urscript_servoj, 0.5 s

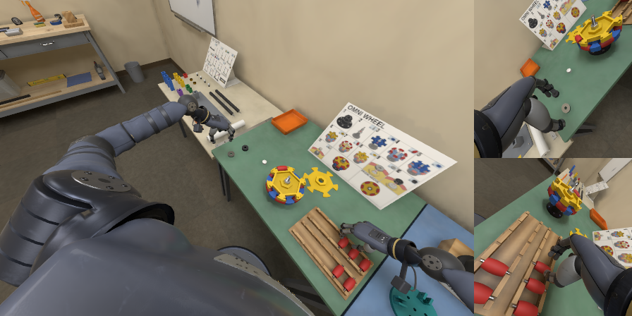R joints 32 73 -71 106 92 -29 -46, 392 -287 870, 0 0 -100, 47 88 0, 30, tips 15 24 124, 23 69 125, 6 69 125, -10 41 66, -21 39 60. L joints 27 61 -32 96 84 -58 -32, 518 329 978, 0 -1 -100, -68 73 -1, 61, tips 15 -9 125, 24 -85 126, 6 -85 126, -10 -40 66, -21 -39 59. Torso joints 820. Base. Camera 114 34 1522, 51 28 -81, 47 -88 0
servoj([0.5607, 1.2743, -1.2361, 1.8566, 1.6142, -0.5056, -0.8099]) # right
rq_move(175) # right
set_thumb([0.015, 0.024, 0.124]) # right
set_index([0.023, 0.069, 0.125]) # right
set_middle([0.006, 0.069, 0.125]) # right
set_ring([-0.010, 0.041, 0.066]) # right
set_little([-0.021, 0.039, 0.060]) # right
servoj([0.4641, 1.0659, -0.5572, 1.6767, 1.4578, -1.0118, -0.5624]) # left
rq_move(94) # left
set_thumb([0.015, -0.009, 0.125]) # left
set_index([0.024, -0.085, 0.126]) # left
set_middle([0.006, -0.085, 0.126]) # left
set_ring([-0.010, -0.040, 0.066]) # left
set_little([-0.021, -0.039, 0.059]) # left
set_torso([0.820])
set_base([0.000, 0.000, 0.0000])

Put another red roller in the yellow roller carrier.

servoj([0.5869, 1.2548, -1.2917, 1.8199, 1.6465, -0.4794, -0.8602]) # right
rq_move(176) # right
servoj([0.4675, 1.0660, -0.5573, 1.6771, 1.4581, -1.0152, -0.5608]) # left
rq_move(93) # left
set_little([-0.021, -0.040, 0.059]) # left
set_torso([0.819])
set_base([0.000, 0.000, 0.0001])
